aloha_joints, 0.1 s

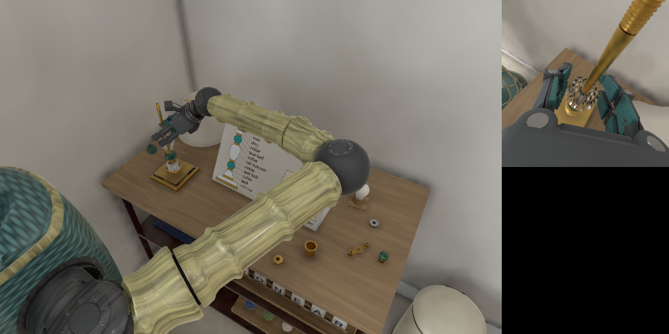R joints 97 26 79 105 132 41 -52, 625 207 200, -26 72 -64, 94 34 0, 54. Torso joints 565. Base. Camera 30 -544 943, 58 40 -71, 54 -84 -3
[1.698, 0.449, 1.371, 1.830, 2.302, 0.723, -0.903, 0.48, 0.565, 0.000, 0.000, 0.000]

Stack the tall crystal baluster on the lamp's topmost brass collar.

[1.698, 0.448, 1.370, 1.831, 2.301, 0.722, -0.902, 0.63, 0.565, 0.000, 0.000, 0.000]
